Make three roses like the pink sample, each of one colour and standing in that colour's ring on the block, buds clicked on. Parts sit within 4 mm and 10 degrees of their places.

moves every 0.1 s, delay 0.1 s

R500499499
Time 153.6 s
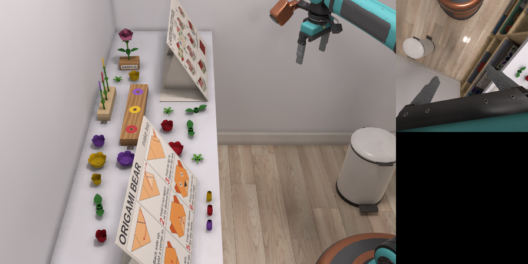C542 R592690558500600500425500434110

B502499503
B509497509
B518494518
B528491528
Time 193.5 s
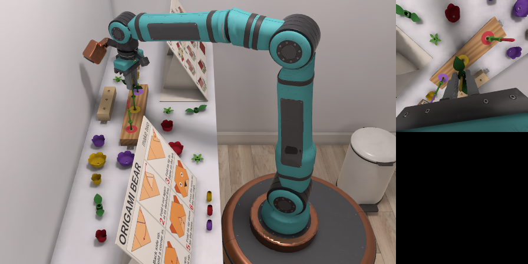C542 R439726562500600500450500413018

R501515498
hold
hold
hold
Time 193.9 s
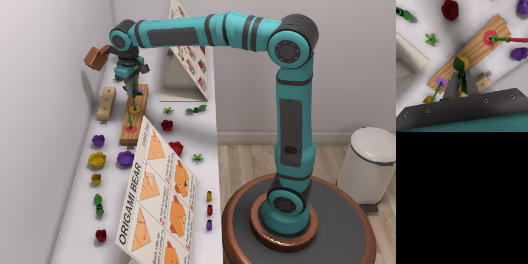C542 R439732562500600500449500414018

hold
R501498499500500500511
hold
hold
hold
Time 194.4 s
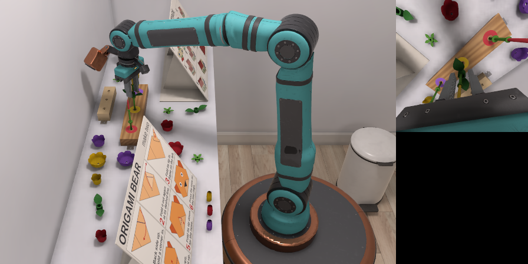C542 R439732562500600500449500414029

R501493500
R501482500
R501469500
R501459499
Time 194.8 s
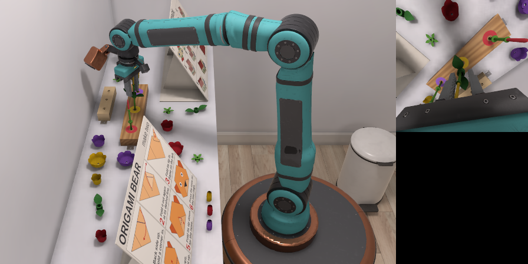C542 R439731562500600500449500414029

R501454499
R501454499
R505461498500498500500
R513472496499495499500
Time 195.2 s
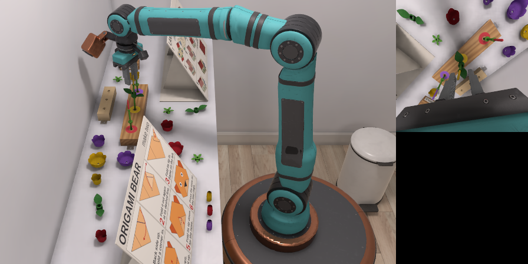C542 R439717562500600500449500414029

R526488493499488498500
R542505492498481496500
R556521494499473495500
R566533498499468494500
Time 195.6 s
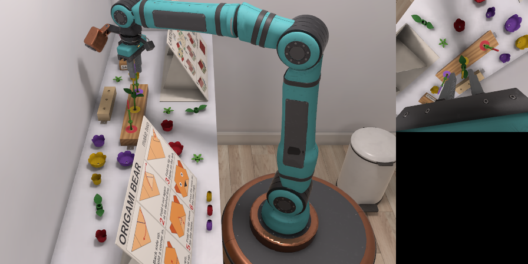C542 R446711560502600499459500409029

R572542501499464493500
R574546502499463492500
R573548505500465490500
R569550510501468487500
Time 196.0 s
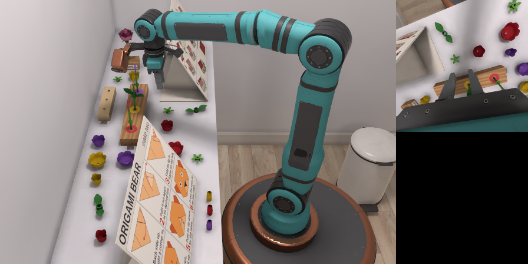C542 R469724560509600500497500400029

R561549515503472485500
R550545518504477485500
R539536517504483487500
R529527515504488490500
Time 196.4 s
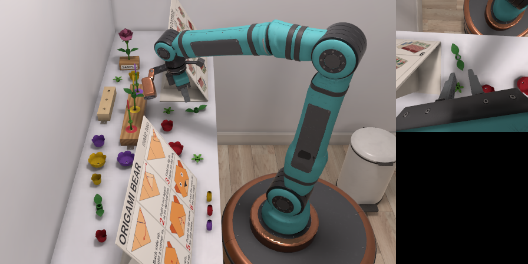C542 R490741564523597508531500405029

R518517510503493493500
R509508505
hold
hold
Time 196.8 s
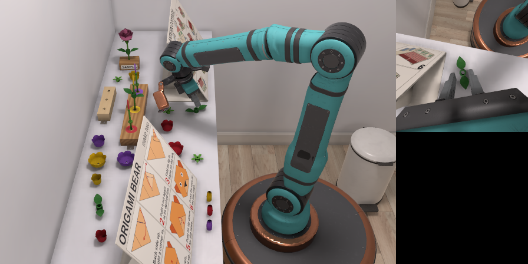C542 R497748569531594514542500409029

R501499500
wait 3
R500509499500501500500
R500519499500502500500
R500525500500503500500
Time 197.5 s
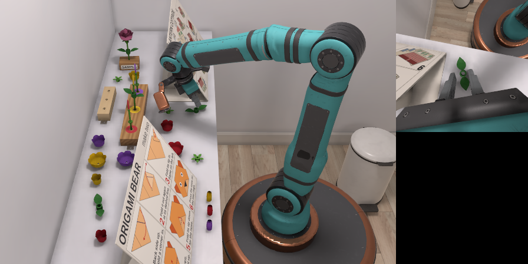C542 R497749569531594514542500409029

R501523500
R501514500
R501506499
hold
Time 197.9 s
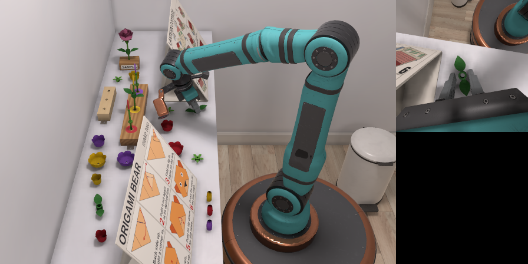C542 R497757569532594513539500408029

R501499499500500500497
R501499499500500500496
hold
R501499500500500500497
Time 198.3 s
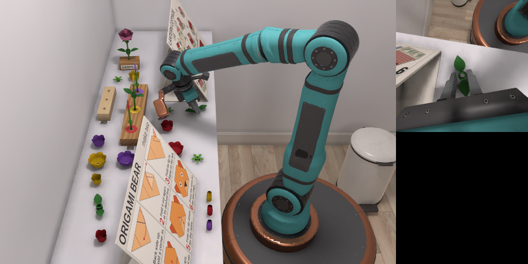C542 R497757569532594513539500408025

hold
R501499500500500500497
hold
R500499499500500501497
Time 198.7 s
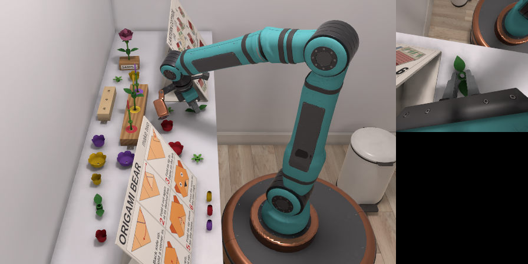C542 R497757569532594513539500408019

hold
hold
R501499499500500500496
R501499499500500500509
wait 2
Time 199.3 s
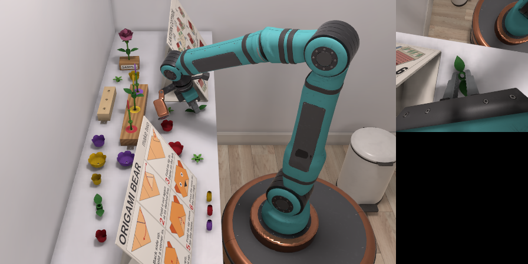C542 R497757569531594513539500408017

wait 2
R500490499500499500500
R498481498500496500500
R490473493500488500500
R480471487500478500500
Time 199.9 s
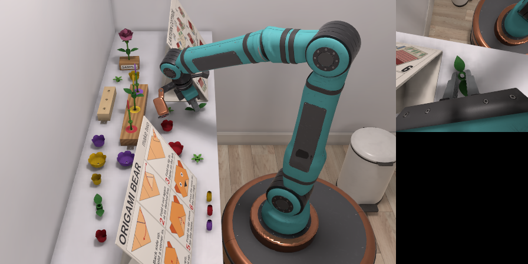C542 R497754568531594514541500409018

R470470480501467499500
R462468475501459499500
R456465472501454500500
R454462471500452500500
